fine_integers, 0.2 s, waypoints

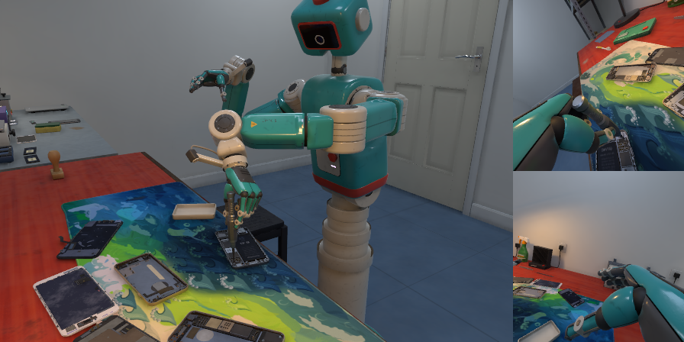R 355 -128 997, 45 66 -60, 88 -21 43, 63, tips 10 -8 81, 14 69 82, 3 70 83, -8 70 80, -19 69 68. L 483 222 833, 32 9 -94, 17 -98 -3, 5, tips 10 -20 82, 10 -40 83, 4 -30 43, -6 -28 38, -14 -27 35. Camera 745 728 1108, -49 -81 -31, -85 52 -1
35537,-12830,99729,-19120,-18522,-13048,6340,982,-761,8133,1394,6941,8211,259,6984,8273,-829,7005,8029,-1858,6864,6762,48349,22184,83258,-30263,-2495,-5089,504,1048,-1976,8199,1031,-3971,8304,401,-2969,4267,-625,-2816,3750,-1407,-2700,3452

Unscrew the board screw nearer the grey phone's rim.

35540,-12800,99731,-19118,-18536,-13059,6340,982,-761,8133,1394,6941,8211,259,6984,8273,-830,7005,8029,-1858,6864,6762,48414,22150,83193,-29777,-4975,-4865,0,1079,-2950,7911,1236,-3050,7991,398,-2974,4267,-629,-2826,3729,-1387,-2702,3454
